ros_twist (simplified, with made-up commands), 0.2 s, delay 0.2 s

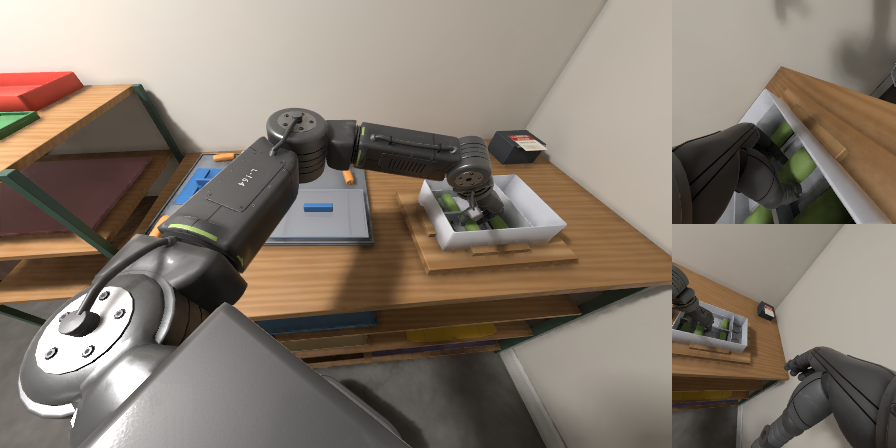R 399 -317 388, 0 0 -100, 100 0 0, 81, tips 13 -10 103, 18 89 104, 3 90 105, -11 90 102, -24 88 86. L 596 -37 69, 11 8 -99, -60 80 0, 14, tips 13 -20 104, 13 -56 105, 5 -38 53, -8 -36 47, -18 -35 43. Base. Head 33 48. Camera 119 41 469, 56 36 -75, 54 -84 0

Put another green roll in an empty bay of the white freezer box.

right_twist: {linear: {x: 0.000, y: 0.000, z: 0.000}, angular: {x: 0.00, y: 0.00, z: 0.00}}
right_gripper: {position: 0.081}
right_thumb: {thumb_x: 0.000, thumb_y: 0.000, thumb_z: 0.000}
right_index: {index_x: 0.000, index_y: 0.000, index_z: 0.000}
right_middle: {middle_x: 0.000, middle_y: 0.000, middle_z: 0.000}
right_ring: {ring_x: 0.000, ring_y: 0.000, ring_z: 0.000}
right_little: {little_x: 0.000, little_y: 0.000, little_z: 0.000}
left_twist: {linear: {x: -0.001, y: 0.003, z: -0.003}, angular: {x: 0.00, y: 0.00, z: 0.00}}
left_gripper: {position: 0.000}
left_thumb: {thumb_x: 0.000, thumb_y: 0.000, thumb_z: 0.000}
left_index: {index_x: 0.000, index_y: 0.000, index_z: 0.000}
left_middle: {middle_x: 0.000, middle_y: 0.000, middle_z: 0.000}
left_ring: {ring_x: 0.000, ring_y: 0.000, ring_z: 0.000}
left_little: {little_x: 0.000, little_y: 0.000, little_z: 0.000}
cmd_vel: {linear: {x: 0.000, y: 0.000}, angular: {z: 0.00}}
head: {pan: 0.00, tilt: 0.00}
